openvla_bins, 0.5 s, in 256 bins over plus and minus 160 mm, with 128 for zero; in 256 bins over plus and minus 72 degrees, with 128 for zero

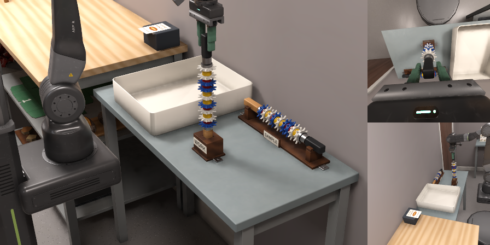R 65 -224 1664, 3 88 48, -50 -40 77, 40. Base. Camera 979, -4 -87 -49

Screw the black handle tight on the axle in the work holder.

128 128 128 128 133 131 31 128 128 128
